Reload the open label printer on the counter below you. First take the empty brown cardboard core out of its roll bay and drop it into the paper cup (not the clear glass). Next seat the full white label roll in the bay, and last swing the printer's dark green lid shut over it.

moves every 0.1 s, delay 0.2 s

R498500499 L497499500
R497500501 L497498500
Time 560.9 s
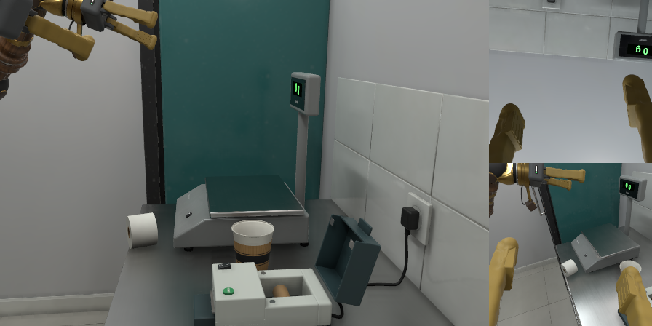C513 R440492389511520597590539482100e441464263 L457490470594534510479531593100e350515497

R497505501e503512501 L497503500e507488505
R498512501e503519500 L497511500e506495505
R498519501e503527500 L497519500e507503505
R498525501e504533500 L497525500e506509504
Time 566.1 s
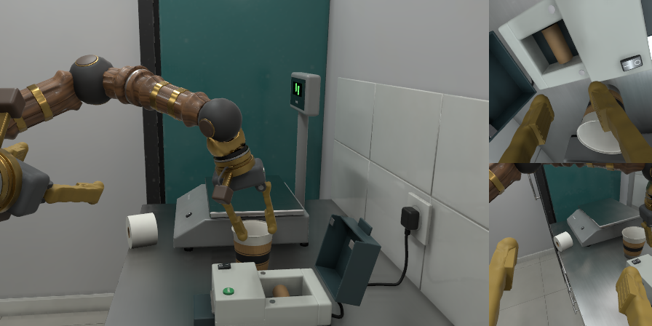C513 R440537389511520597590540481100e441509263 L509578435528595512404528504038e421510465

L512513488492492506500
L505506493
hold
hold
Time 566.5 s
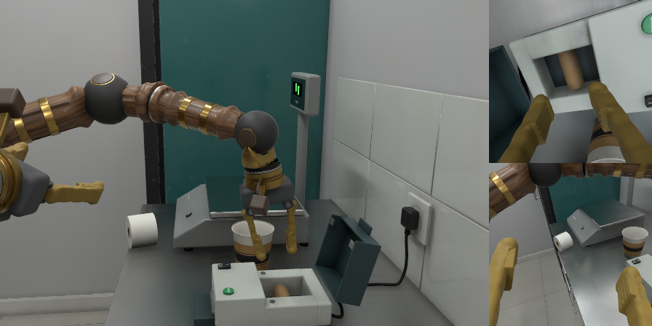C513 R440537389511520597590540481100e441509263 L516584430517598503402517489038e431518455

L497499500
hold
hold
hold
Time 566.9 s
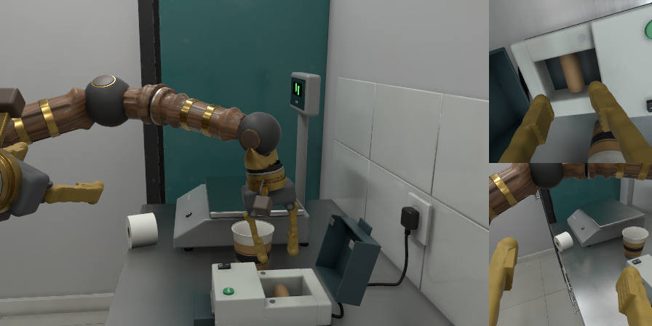C513 R440537389511520597590540482100e441509263 L516585429517599502402517488038e432519454

L496498500
L495498501
hold
hold
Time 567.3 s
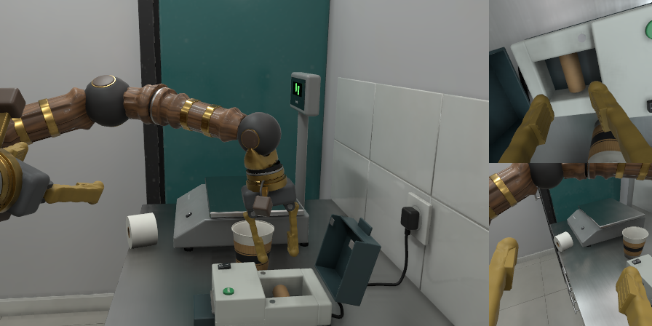C513 R440537389511520597590540482100e441509263 L516585429517599502402517488038e432519454

hold
hold
L501514500500500505500
L502530498500500510500
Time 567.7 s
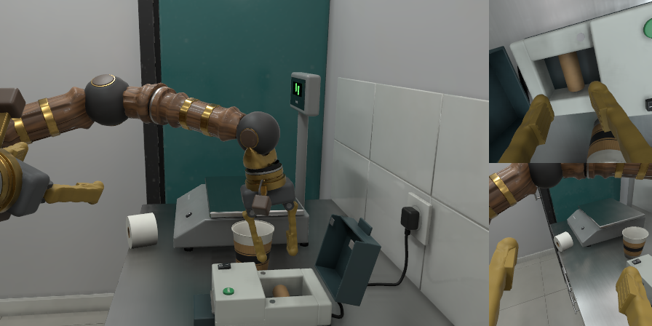C513 R440537389511520597590540482100e441509263 L516585429517598502402517488038e432519455

L502543495499501512500
L499545494499502510500
L496541495
L493537497500501503500
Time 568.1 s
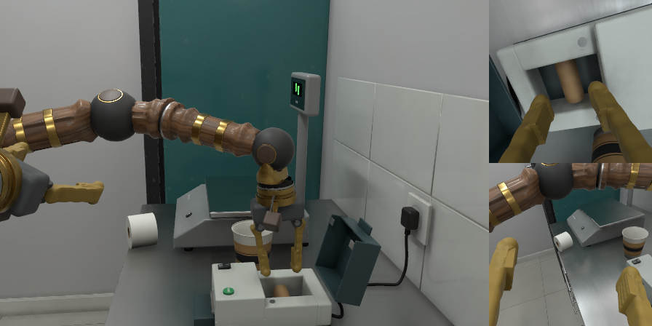C513 R440537389511520597590540481100e441509263 L518594429507600501401507488038e436525448

L492534496
L492531496
L490521495
L489512496
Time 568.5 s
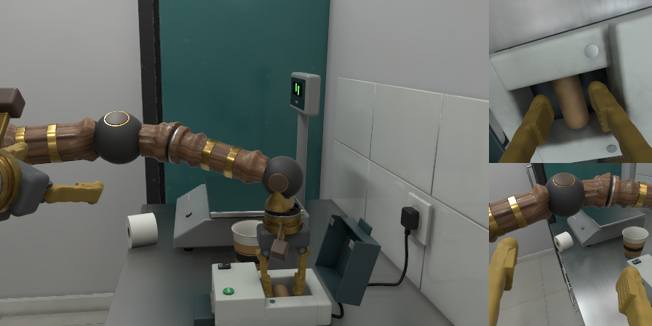C513 R440537389511520597590540482100e441509263 L519605429504600500401504488038e439534442

hold
L488502495
hold
hold
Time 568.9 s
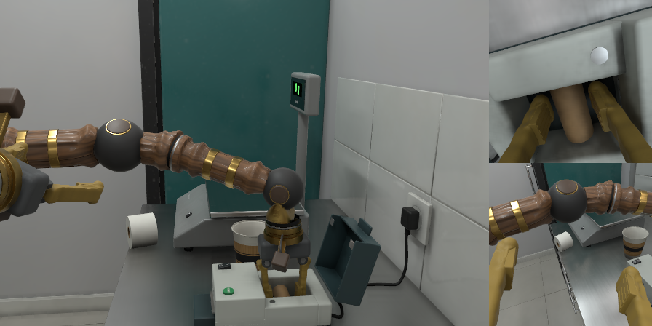C513 R440537389511520597590540482100e441509263 L520609429504600500401504488038e440537441

L488501494500502501486
hold
hold
hold
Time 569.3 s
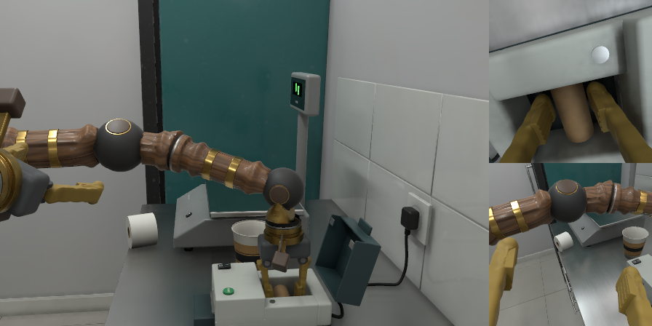C513 R440537389511520597590540482100e441509263 L520609430504600500401504487028e440537441

L487494494
L487482494
L487466494
L487455494e502493485
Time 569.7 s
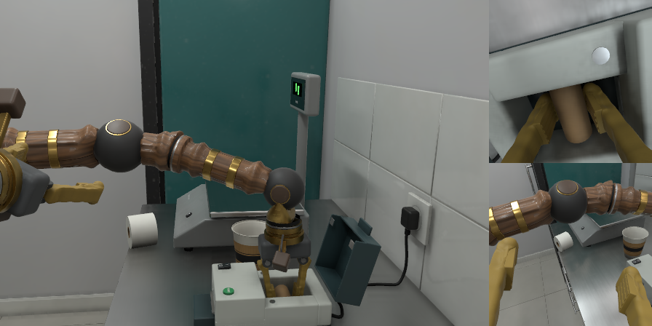C513 R440537389511520597590540482100e441509263 L520609429504600500401504487027e440537441

L486447497501503500500e500488490
L485442505501502498500e499483498
L483443520503502495500e491478513
L480449536504501491500
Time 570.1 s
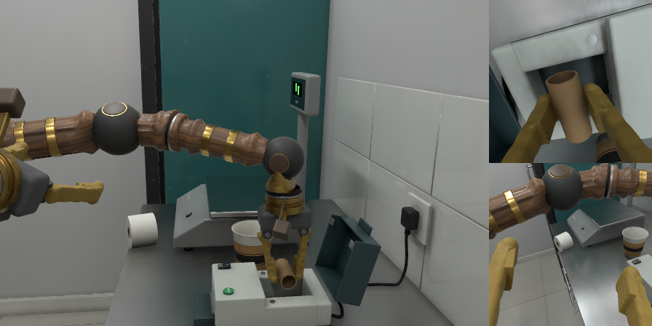C513 R440537389511520597590540482100e441509263 L520594430505600500401505487027e439530443

L476458547505501488500
L474464554505501487500
L474465557505500486500
L476465560504499486500e468491538
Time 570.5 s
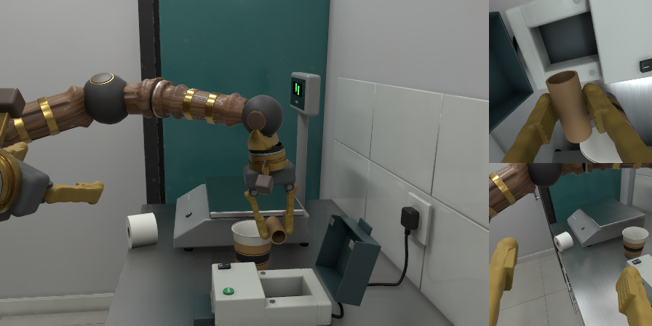C513 R440537389511520597590540482100e441509263 L515578442515599505402516488027e431518456

L477468554504499487500e471496532
L480474546504499490500e479502523
L485481532503500493500
L491489518
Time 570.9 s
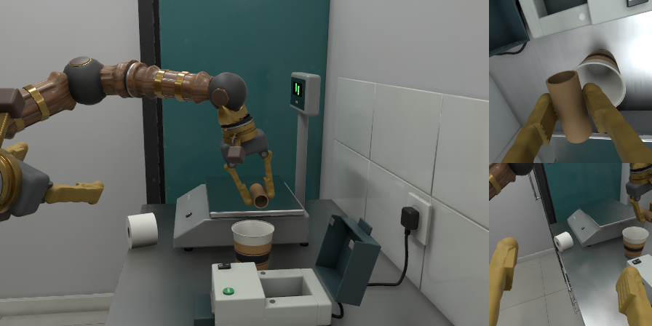C513 R440537389511520597590540482100e441509263 L508567460530595509406531489027e415511473

hold
hold
hold
hold
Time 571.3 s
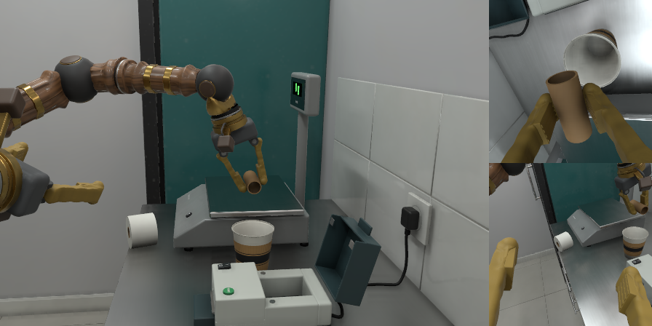C513 R440537389511520597590540482100e441509263 L505564466535593511407536489027e408511479

hold
L498512500
L499526500
L500538500
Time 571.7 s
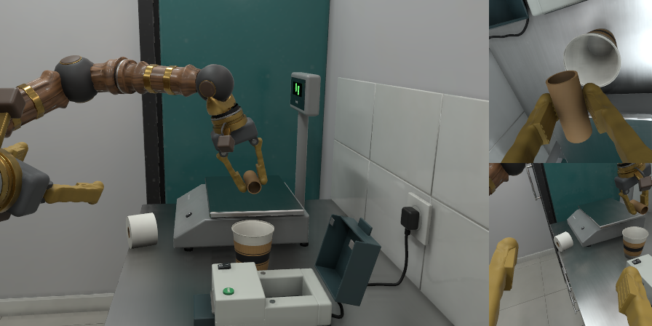C513 R440537389511520597590540482100e441509263 L505564466534593511407536489027e408511479

L500541500
L499538500
L497533500
L497522500
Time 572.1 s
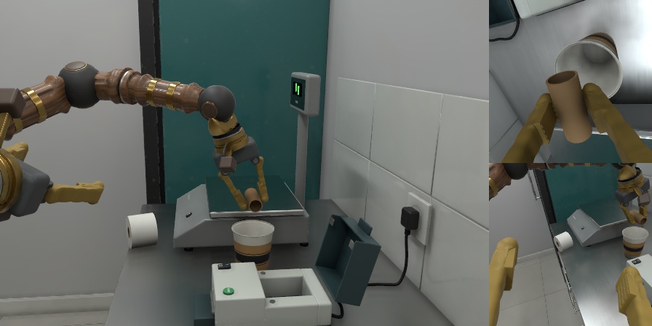C513 R440537389511520597590540482100e441509263 L506575466534593511407535489027e410514479

hold
L497503500
hold
hold
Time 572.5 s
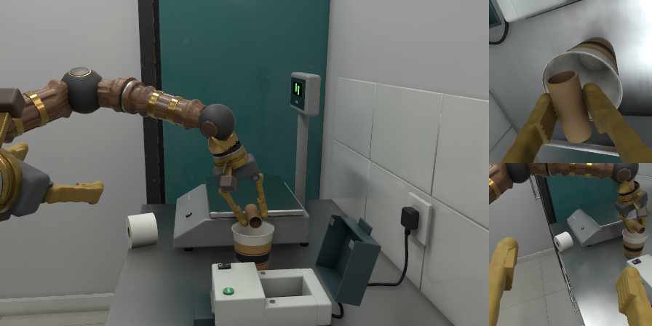C513 R440537389511520597590540482100e441509263 L506582466534593511407536489027e411517479

hold
L497499500500500500515
hold
hold
hold
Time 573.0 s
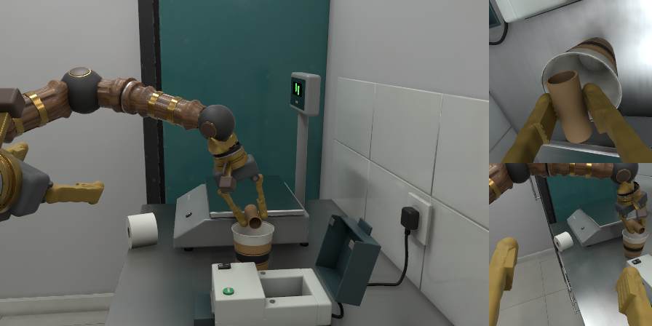C513 R440537389511520597590540482100e441509263 L506582466534593511407536490029e411517480

L497491500
L497476500e512501490
L488465505501498501540e506496493
L473462513502496504540
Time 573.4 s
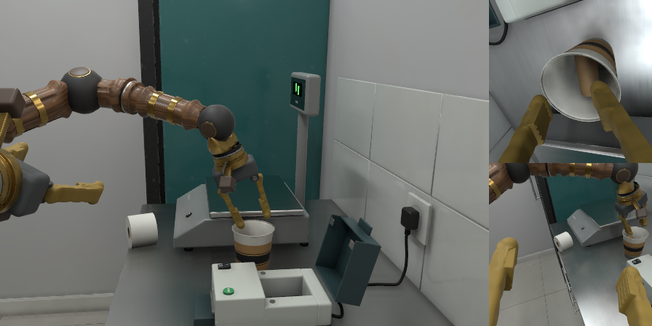C513 R440537389511520597590540482100e441509263 L506582466534593511407535490042e411517480

L455472521503494507540
L443486527503492510533
L435499531504491512500
L432506533504490513500e479506515
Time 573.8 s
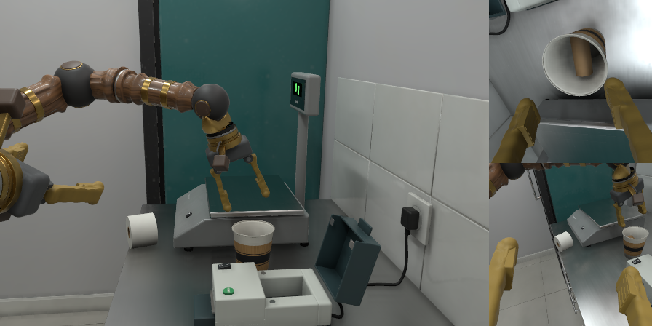C513 R440537389511520597590540482100e441509263 L500572469531594513407533487078e406513482

L431509534504490513500e478510516
L430509534504489513500
L430510534504489513500
L430509533504490513500
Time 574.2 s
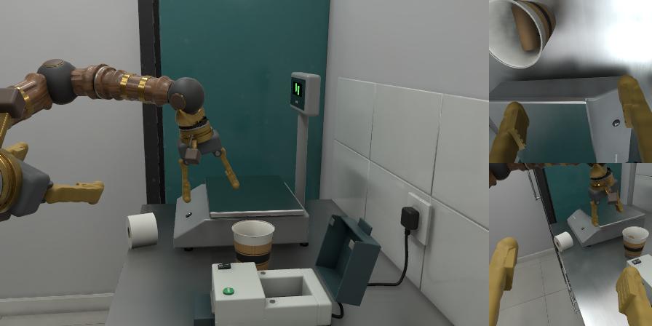C513 R440537389511520597590540482100e441509263 L480572479518596520405522479091e393514489

L430509533504490513500
L430509533504490513500
L435508530504490512500e480519509
L444507525503492511500
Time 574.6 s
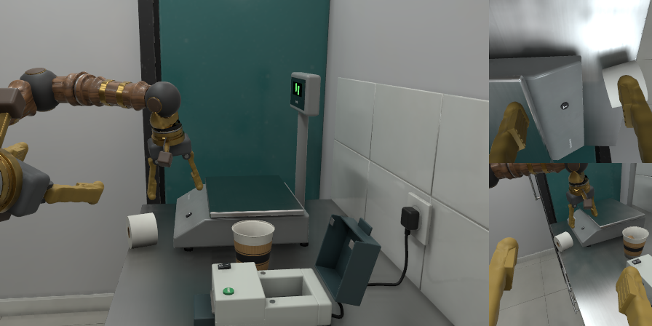C513 R440537389511520597590540482100e441509263 L459575489504597525406511469091e380519495

L459505518502494508500
L475502511
L487501505501498503500
hold
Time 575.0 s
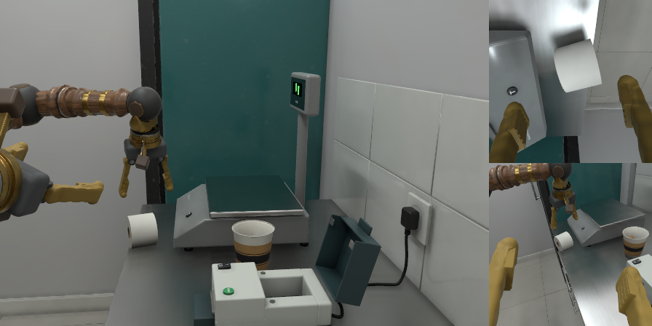C513 R440537389511520597590540482100e441509263 L442578497491596527408502461091e369528499

L496499500
hold
L496501500
L496512501
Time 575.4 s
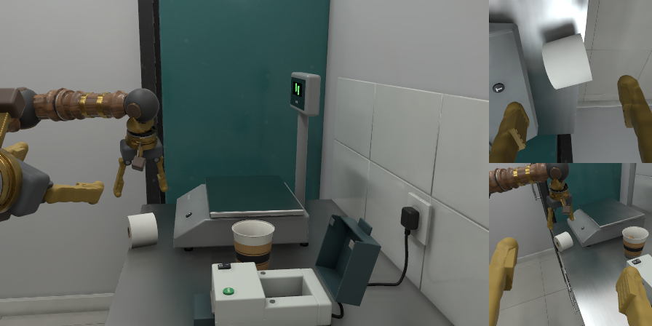C513 R440537389511520597590540482100e441509263 L439578499488595528409500459091e368529499

L496525503
L496536505500499501500
L495541506
L494540507500499500500
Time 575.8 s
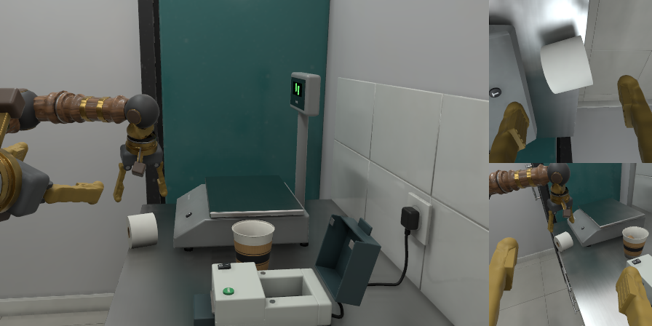C513 R440537389511520597590540482100e441509263 L439583499488595528409500459091e368530500

L493536508
L492532509
L493527509
L494518506
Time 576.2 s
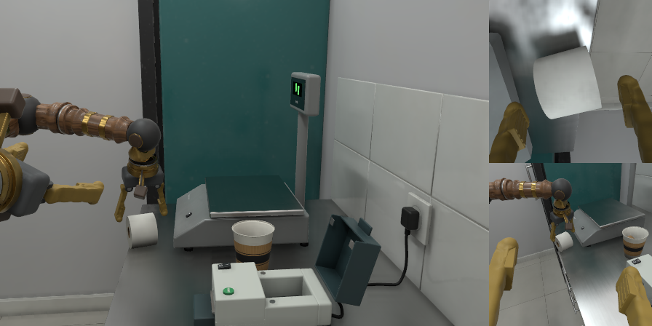C513 R440537389511520597590540482100e441509263 L438595501487595528409500458091e368533500

L495509503
hold
hold
hold
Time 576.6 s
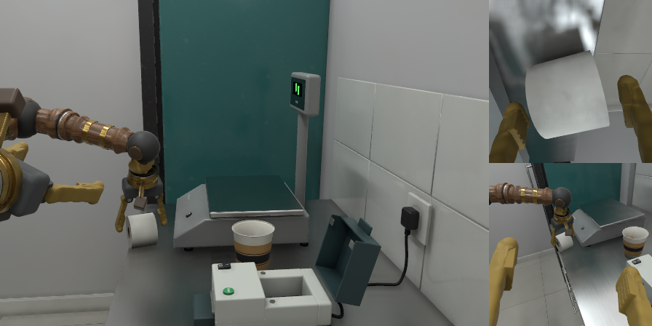C513 R440537389511520597590540482100e441509263 L438602503487595528409500458091e367535500

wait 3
L496498500
hold
hold
L496498501500500500462
hold
hold
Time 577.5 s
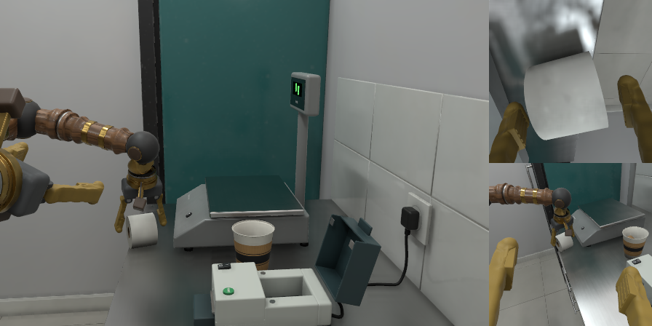C513 R440537389511520597590540482100e441509263 L437602503487595528409500458091e367535500

hold
hold
hold
L496490500
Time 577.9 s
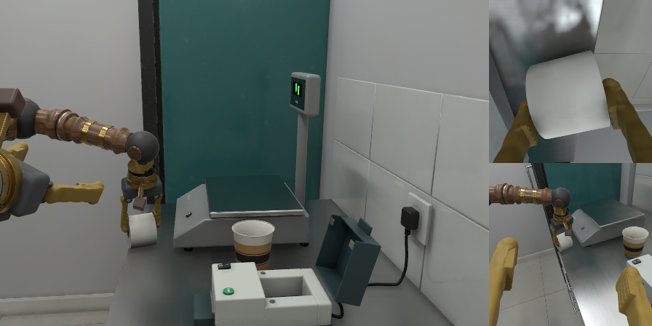C513 R440537389511520597590540482100e441509263 L437602503487595528409500458062e367535500

L496475500
L497456500
L498440499
L502432494499497499500e520472495
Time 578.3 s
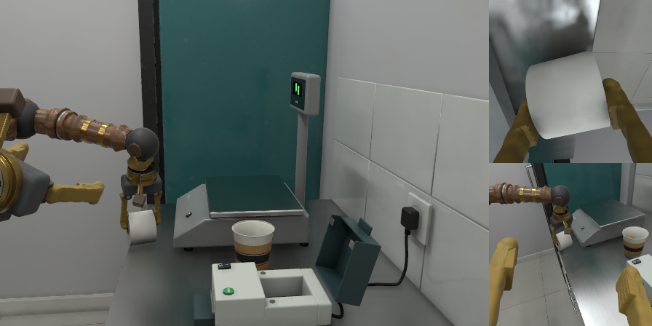C513 R440537390511520597590540482100e441509263 L437598503488595528409500458062e366535500

L509431487498494498500
L520439477497489495500
L532452467496485492500
L540464459495481490500
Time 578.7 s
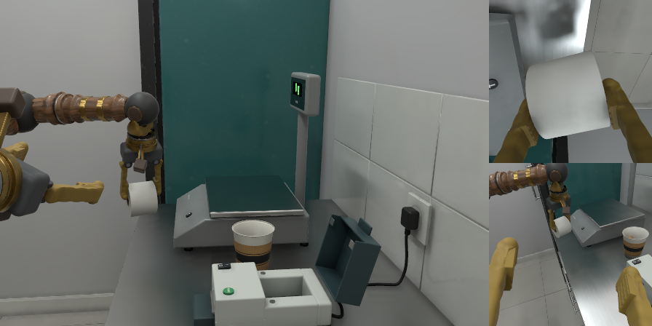C513 R440537390511520597590540482100e441509263 L439578501488596526411501455062e366531500

L545474455494480489500
L546481453493479488500
L547485452493478488500
L547488452493478488500
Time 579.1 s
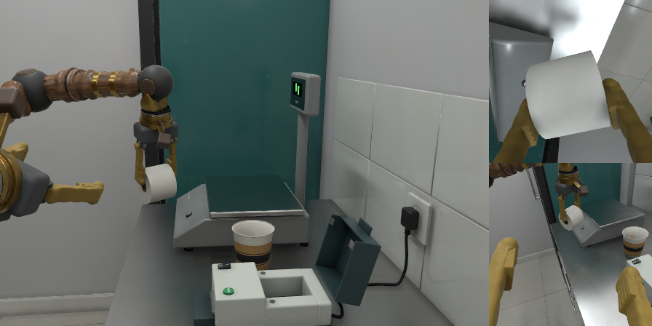C513 R440537389511520597590540482100e441509263 L452567489494598519422507438062e376519496

L547491452493478488500e552482472
L547494453493478488500
L547498453493478487500
L547501453493478487500
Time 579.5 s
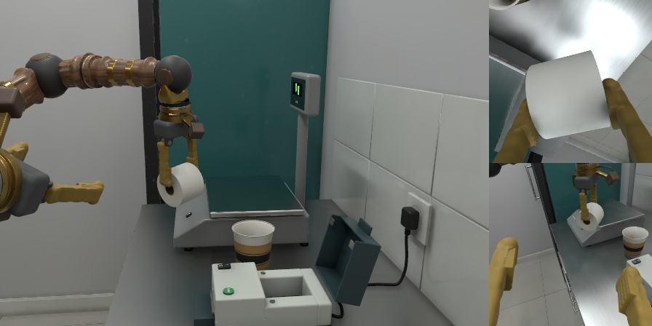C513 R440537389511520597590540481100e441509263 L468563474502599512440511421062e388510490

L547505453493478487500
L547509453493478488500
L547513454493478488500e550506464
L548516454493478488500
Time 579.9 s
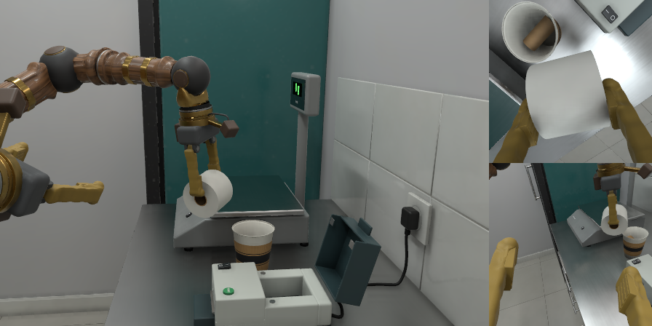C513 R440537389511520597590540481100e441509263 L484564459513599507462511408062e400506482

L548518455493478487500
L547519455493478487500
L547520455493479487500
L542518458494480488500e545519456
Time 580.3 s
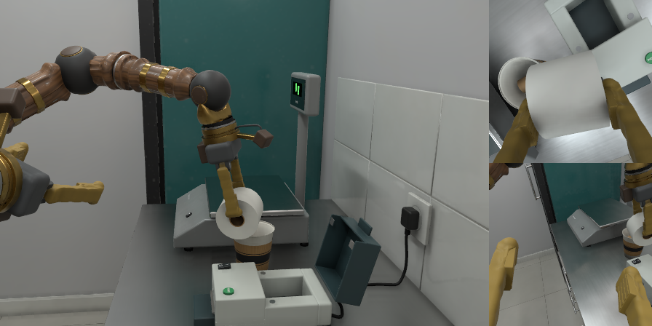C513 R440537389511520597590540481100e441509263 L500569445524597504487507401062e411506473

L536515465495483490500
L525511475497488492500
L513506487498493495500
L504501495
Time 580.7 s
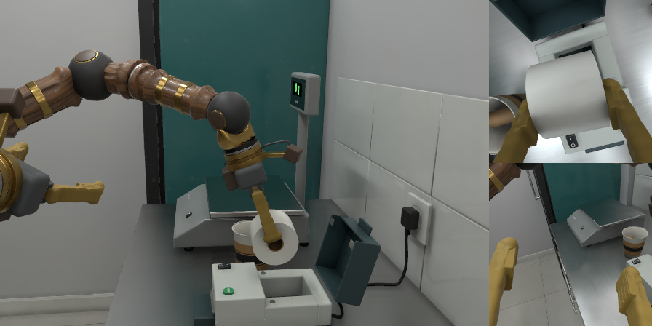C513 R440537389511520597590540481100e441509263 L514575431534594504508501400062e422508462

hold
hold
hold
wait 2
L497499501
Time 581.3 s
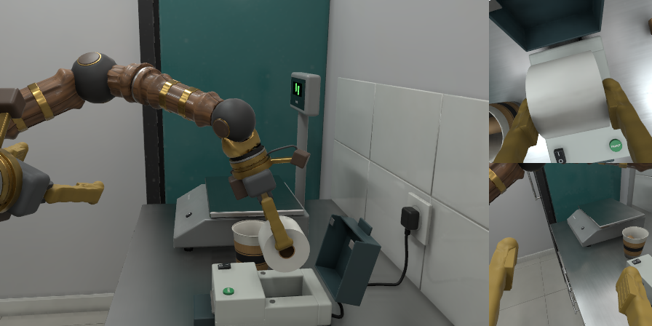C513 R440537389511520597590540482100e441509263 L517576429537593504512500401062e425509459

L498499501
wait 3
L499510500
L500521501
L501529501
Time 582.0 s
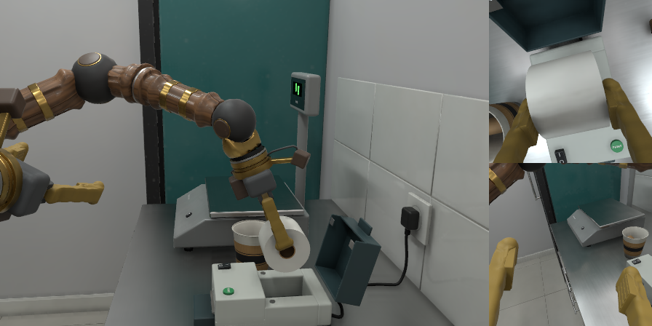C513 R440537389511520597590540482100e441509263 L517576429537593504512500401062e425509459

L500529501
L499526500
L498523500
L497522500e516527491
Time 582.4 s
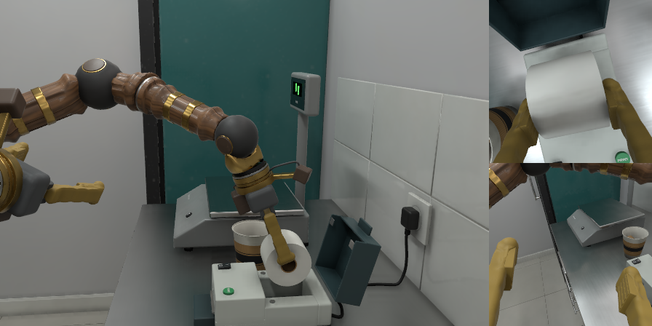C513 R440537389511520597590540482100e441509263 L518584430537593504513500401062e427512458

L497522500
L497522500
L496520500
L497513500
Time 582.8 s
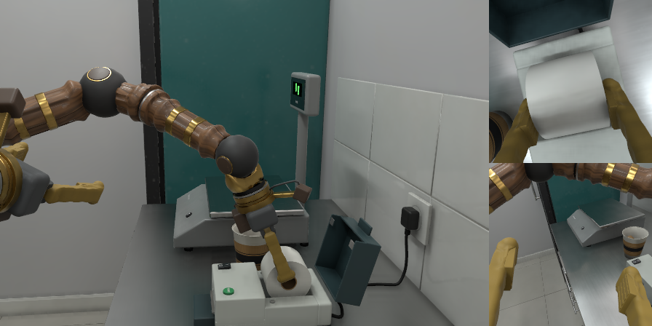C513 R440537389511520597590540482100e441509263 L518592430537593504512500401062e429516458

hold
hold
hold
hold
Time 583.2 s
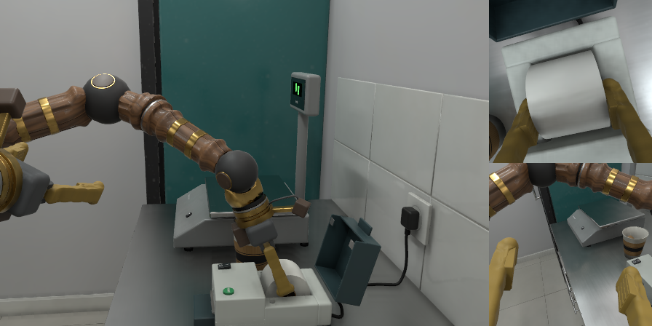C513 R440537389511520597590540482100e441509263 L518598430537593504512500401062e430518458

hold
hold
L497498499
hold
hold
L497499499500501500516
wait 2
L497499500
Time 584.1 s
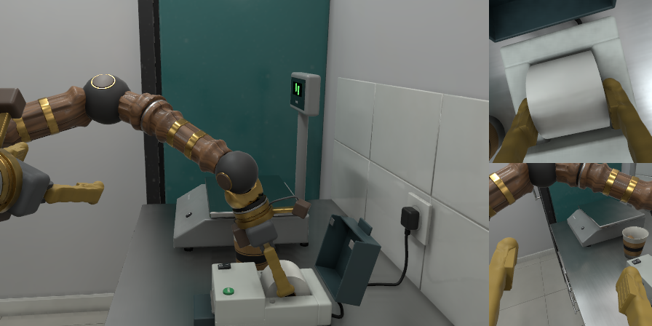C513 R440537389511520597590540482100e441509263 L518598429537593504512500401069e430519458

L495492500
L490480499
L490464499501500497460
L496451500501500492460e497487498
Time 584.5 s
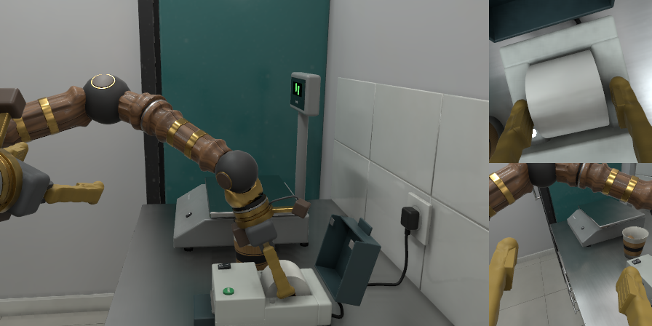C513 R440537389511520597590540482100e441509263 L518597429537593504512499401078e430518458

L508444502502499487460e496487497
L520443503502499482460e500491493
L531447504503500479479e505496488
L540453505503500477500e511503484
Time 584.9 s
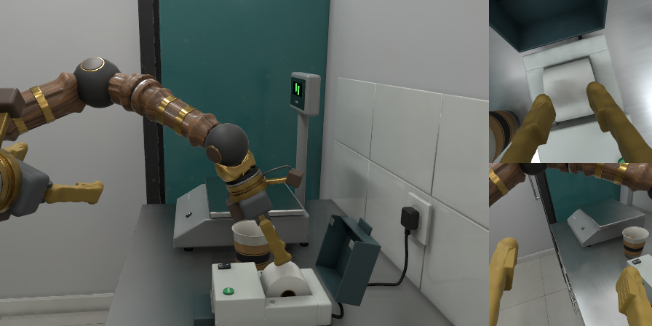C513 R440537389511520597590540482100e441509263 L518582430545589505512500401024e425511460

L547460505503500477500e518511479
L552467506503500477500e525519474
L551475505503500479500e527525472
L544481505502500482500
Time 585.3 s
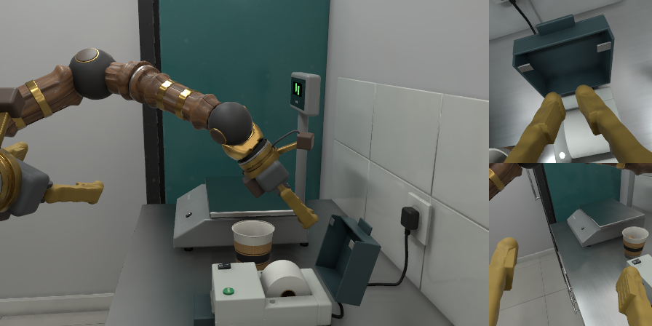C513 R440537389511520597590540482100e441509263 L532568431565576508512500401014e424507459

L530487503501500487500
L515492501501500492500
hold
L498499499
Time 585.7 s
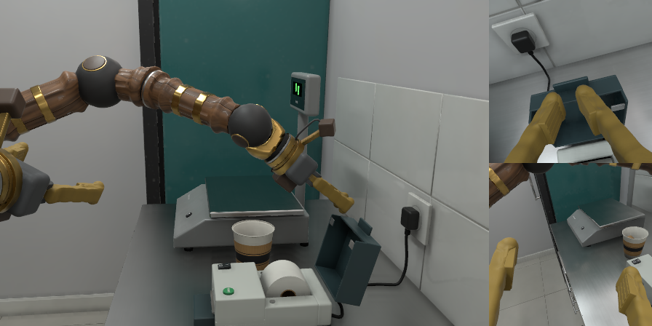C513 R440537389511520597590540482100e441509263 L546562433578562509512500401014e429510453

hold
hold
hold
hold
